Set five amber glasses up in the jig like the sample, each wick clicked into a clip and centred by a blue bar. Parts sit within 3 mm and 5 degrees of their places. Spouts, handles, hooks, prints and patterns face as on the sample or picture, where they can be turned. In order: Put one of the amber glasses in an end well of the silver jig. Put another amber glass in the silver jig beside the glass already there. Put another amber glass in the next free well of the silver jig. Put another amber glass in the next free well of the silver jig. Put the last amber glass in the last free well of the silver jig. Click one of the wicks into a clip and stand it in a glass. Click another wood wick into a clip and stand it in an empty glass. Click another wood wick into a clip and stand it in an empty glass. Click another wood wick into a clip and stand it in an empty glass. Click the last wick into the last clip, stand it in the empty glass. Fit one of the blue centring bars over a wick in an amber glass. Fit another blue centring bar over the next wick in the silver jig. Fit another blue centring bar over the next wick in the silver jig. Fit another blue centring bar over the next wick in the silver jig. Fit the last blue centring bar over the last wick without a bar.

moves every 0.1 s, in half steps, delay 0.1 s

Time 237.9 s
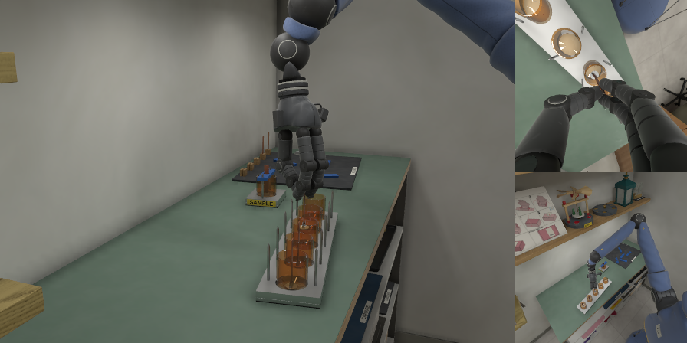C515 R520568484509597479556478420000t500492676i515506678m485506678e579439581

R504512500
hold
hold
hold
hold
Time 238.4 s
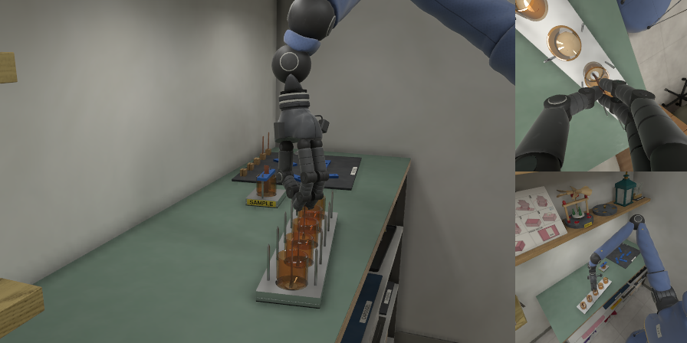C515 R520573484508597478556478421000t500492676i515506678m485506678e577441582

hold
hold
hold
hold
R504496500
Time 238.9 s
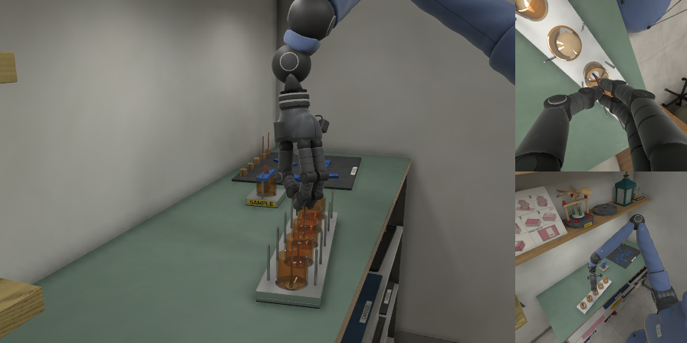C515 R520572484508597478556478420000t500492676i515506678m485506678e577441582

R506496501
hold
hold
hold
hold
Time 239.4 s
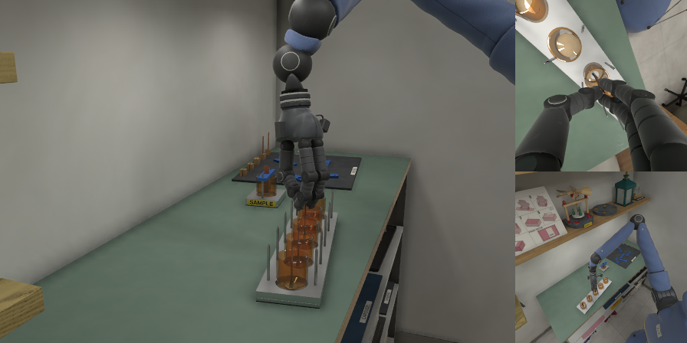C515 R521572484508597478556478420000t500492676i515506678m485506678e578441582

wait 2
R504506500500502500500
R504516500500504498500
R502522500500504498500
R500520500
R502516498500502500500
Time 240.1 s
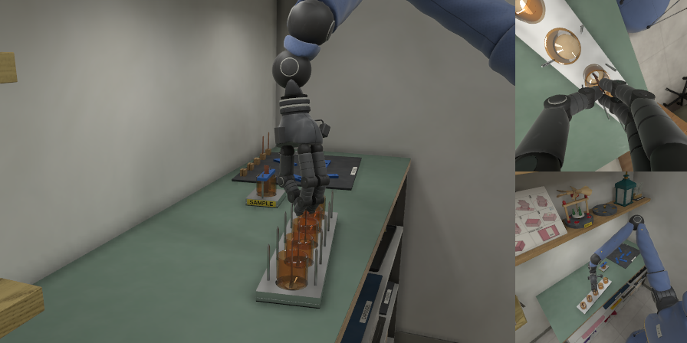C515 R521576484509597478555477419000t500492676i515506678m485506678e576443582

R504510498
hold
hold
Ri500500501
Rt500499500i500501500m500501500
